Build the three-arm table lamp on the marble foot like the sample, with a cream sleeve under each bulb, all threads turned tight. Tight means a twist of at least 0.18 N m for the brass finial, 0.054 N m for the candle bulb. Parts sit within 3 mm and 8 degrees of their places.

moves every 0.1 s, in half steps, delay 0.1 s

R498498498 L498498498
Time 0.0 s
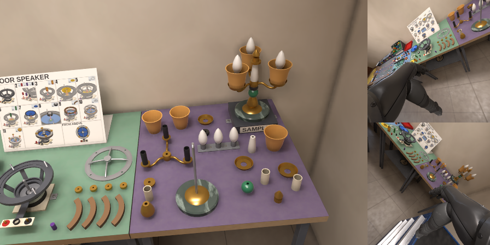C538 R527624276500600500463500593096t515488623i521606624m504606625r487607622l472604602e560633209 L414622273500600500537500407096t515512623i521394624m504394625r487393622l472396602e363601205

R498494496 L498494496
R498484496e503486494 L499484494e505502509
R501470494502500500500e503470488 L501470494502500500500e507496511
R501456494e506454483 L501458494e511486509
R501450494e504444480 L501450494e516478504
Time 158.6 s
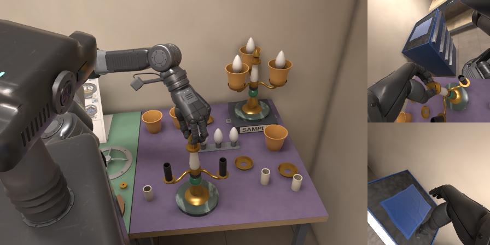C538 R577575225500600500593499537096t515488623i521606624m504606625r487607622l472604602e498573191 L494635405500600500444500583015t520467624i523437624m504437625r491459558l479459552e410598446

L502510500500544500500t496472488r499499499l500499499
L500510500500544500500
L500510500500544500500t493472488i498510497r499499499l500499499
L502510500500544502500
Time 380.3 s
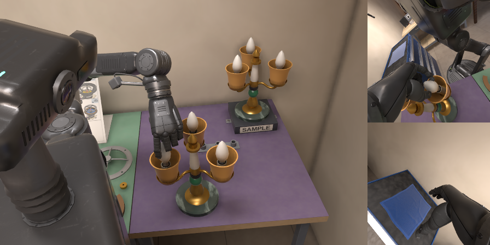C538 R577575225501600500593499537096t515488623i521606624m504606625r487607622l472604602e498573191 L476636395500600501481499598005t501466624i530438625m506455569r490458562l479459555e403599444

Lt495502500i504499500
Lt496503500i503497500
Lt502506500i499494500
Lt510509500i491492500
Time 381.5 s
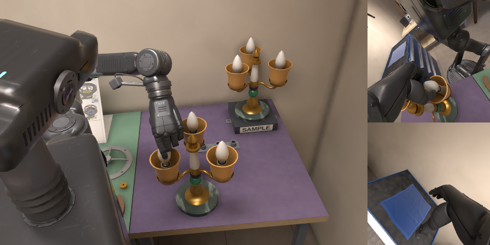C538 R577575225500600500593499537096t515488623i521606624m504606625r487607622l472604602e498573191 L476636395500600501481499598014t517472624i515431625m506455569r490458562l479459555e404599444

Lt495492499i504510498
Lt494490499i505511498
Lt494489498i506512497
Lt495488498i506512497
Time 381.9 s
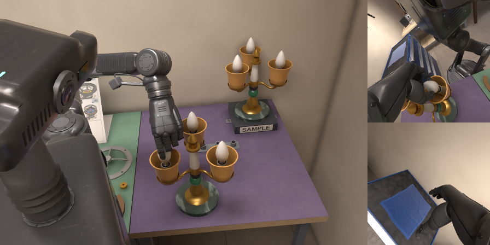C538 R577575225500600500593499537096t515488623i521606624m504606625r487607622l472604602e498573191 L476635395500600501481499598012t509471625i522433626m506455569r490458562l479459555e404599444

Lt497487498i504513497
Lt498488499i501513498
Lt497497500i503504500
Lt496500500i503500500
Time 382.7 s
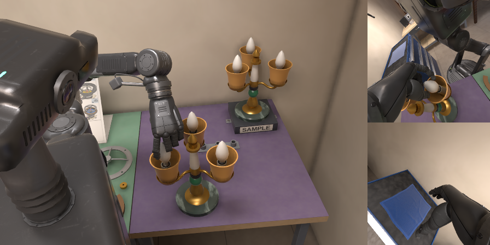C538 R577575225500600500593499537096t515488623i521606624m504606625r487607622l472604602e498573191 L476636395500600501481499598011t499470624i532434625m506455569r490458562l479459555e404599444

Lt518507500i483494500
Lt514502500i488499500
Lt507496499i495505499
Lt502491499i500510499
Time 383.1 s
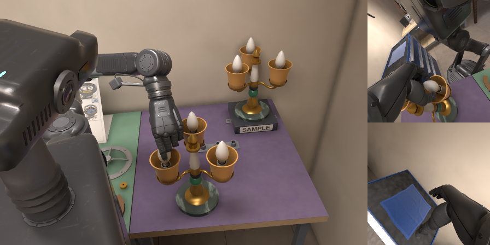C538 R577575225500600500593499537096t515488623i521606624m504606625r487607622l472604602e498573191 L476636395500600501481499598018t517475624i515429625m506455569r490458562l479459555e404599444

Lt500489498i501511498
Lt498491498
Lt497492498i502510498
Lt496491498i504510498
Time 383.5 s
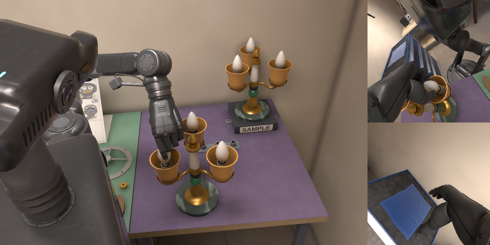C538 R577575225500600500593499537096t515488623i521606624m504606625r487607622l472604602e498573191 L476636395500600501481499598014t516472624i515431625m506455569r490458562l479459555e404599444

Lt494491499i505511498
Lt493489499i506512498
Lt494488498i506513497
Lt496487498i505513497
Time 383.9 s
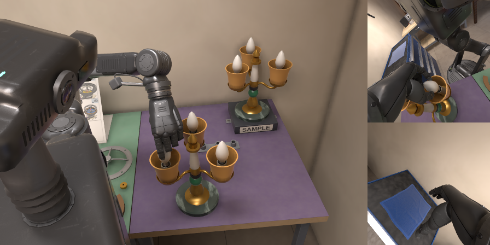C538 R577575225500600500593499537096t515488623i521606624m504606625r487607622l472604602e498573191 L476636395500600501481499598012t507471625i524433626m506455569r490458562l479459555e404599444

Lt498487498i503513497
Lt500487499i500512498
Lt497498500i503502500
Lt496502500i504498500
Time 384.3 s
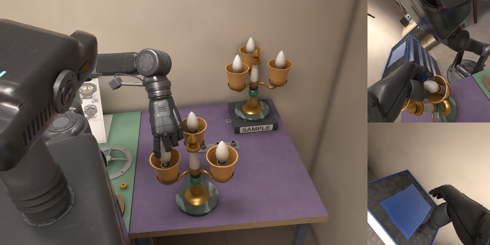C538 R577575225500600500593499537096t515488623i521606624m504606625r487607622l472604602e498573191 L476636395500600501481499598004t499466624i531439625m506455569r490458562l479459555e403599444

Lt498504500i503497500
Lt503507500i497494500
Lt511509500i489492500
Lt517508500i483492500
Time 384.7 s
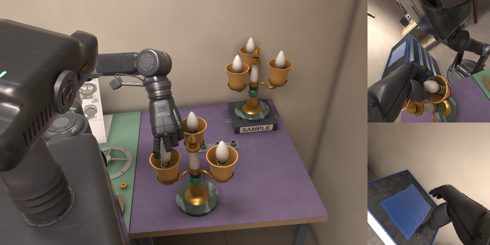C538 R577575225500600500593499537096t515488623i521606624m504606625r487607622l472604602e498573191 L476636395500600501481499598014t502473624i529432625m506455569r490458562l479459555e404599444

Lt516504500i486497500
Lt510498499i492502499
Lt504492499i498508499
Lt501489498i501511498
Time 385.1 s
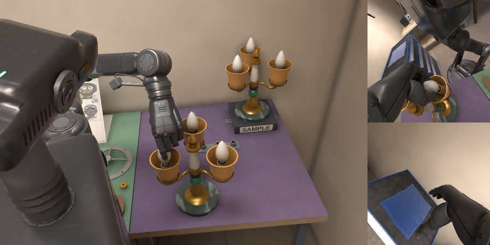C538 R577575225500600500593499537096t515488623i521606624m504606625r487607622l472604602e498573191 L476636395500600501481499598016t518473624i515430625m506455569r490458562l479459555e404599444

Lt498491499i501511498
Lt497493499i502510498
Lt496492499i503510498
Lt495492498i505510498
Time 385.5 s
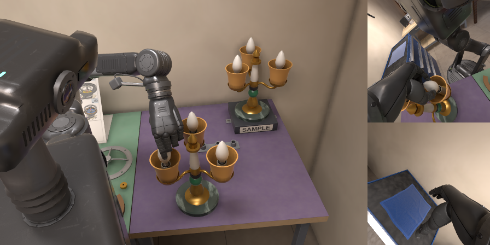C538 R577575225500600500593499537096t515488623i521606624m504606625r487607622l472604602e498573191 L476636395500600501481499598014t516472624i516431625m506455569r490458562l479459555e404599444

Lt494491499i506511498
Lt494489498i506512497
Lt494488499i504513498
Lt496487499i503513498
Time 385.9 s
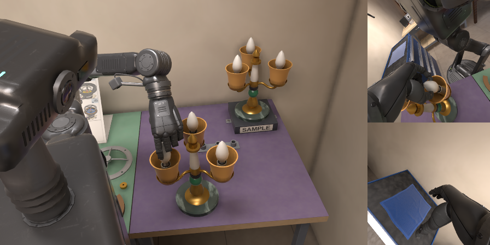C538 R577575225500600500593499537096t515488623i521606624m504606625r487607622l472604602e498573191 L476636395500600501481499598010t506469624i526434625m506455569r490458562l479459555e404599444

Li501512498
Lt496498500i503503499
Lt496501500i504499500
Lt496503500i504498500
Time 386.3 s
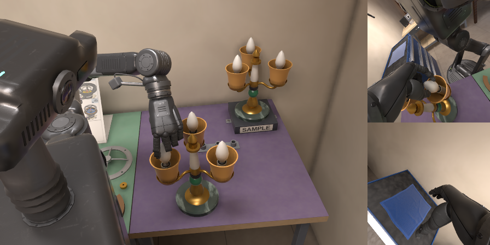C538 R577575225500600500593499537096t515488623i521606624m504606625r487607622l472604602e498573191 L476636395500600501481499598005t499466624i532438625m506455569r490458562l479459555e404599444

Lt500505500i499495500
Lt508508500i492492500
Lt516509500i485492500
Lt518507500i484495500
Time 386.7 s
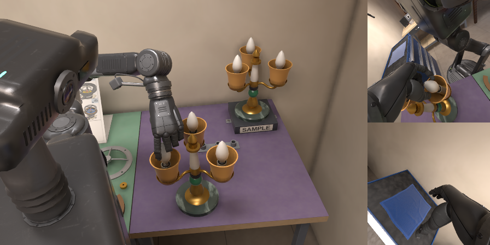C538 R577575225500600500593499537096t515488623i521606624m504606625r487607622l472604602e498573191 L476636395500600501481499598017t506474625i525430626m506455569r490458562l479459555e404599444

Lt512501499i489500499
Lt506495499i496506499
Lt501490498i500510498
Lt500489498i501511498
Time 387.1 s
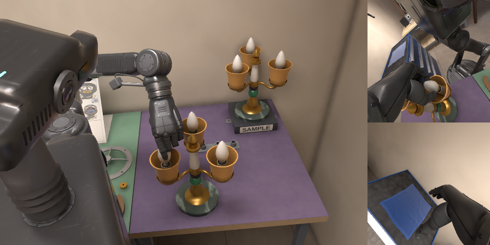C538 R577575225500600500593499537096t515488623i521606624m504606625r487607622l472604602e498573191 L476636395500600501481499598015t518473624i515431625m506455569r490458562l479459555e404599444

Lt497492498
L502500502t497492498i503509498
Lt495491498i504510498
Lt494491499i506510498
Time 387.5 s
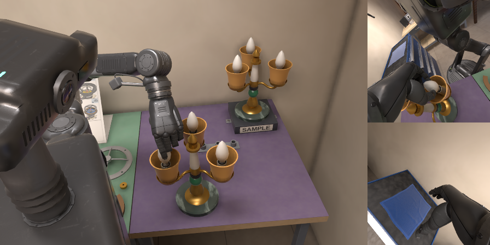C538 R577575225500600500593499537096t515488623i521606624m504606625r487607622l472604602e498573191 L476636395500600501481499598014t515472624i517432625m506455569r490458562l479459555e404599444

Lt493489499i506511498
Lt494488499i506512498
Lt496487499i504513498
Lt498487499i502512498
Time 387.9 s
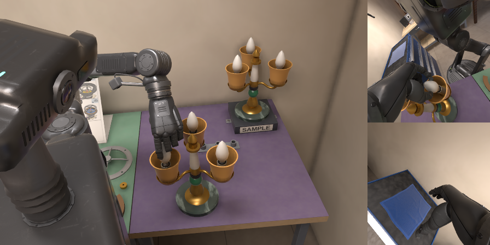C538 R577575225500600500593499537096t515488623i521606624m504606625r487607622l472604602e498573191 L476636395500600501481499598009t504469625i527436626m506455569r490458562l479459555e404599444

Lt500488498i500511497
Lt496499499i503501499
Lt495502500i504498500
Lt498504500i502496500
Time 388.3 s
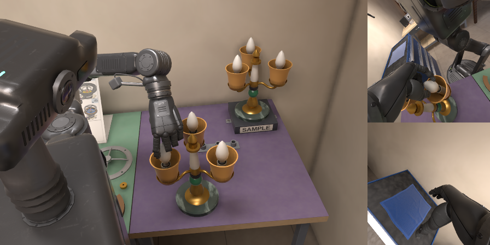C538 R577575225500600500593499537096t515488623i521606624m504606625r487607622l472604602e498573191 L476636395500600501481499598006t498467624i533438625m506455569r490458562l479459555e404599444

Lt505507500i496493500
Lt513508500i488492500
L500500502t517508500i483493500
Lt514503500i486498500
